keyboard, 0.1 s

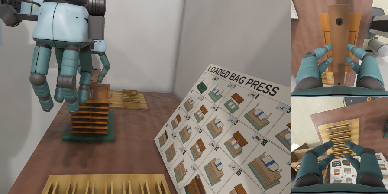R -112 103 314, 0 100 0, 1 0 100, 25, tips 19 -21 130, 19 21 131, -19 21 131, -19 -21 131. L -161 147 706, 2 100 1, -99 2 -14, 29, tips 19 22 131, 19 -23 131, -19 -23 131, -19 22 131. Base. Camera 333, 3 27 96, 100 -10 0

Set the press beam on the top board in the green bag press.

L> d1 f12 x14
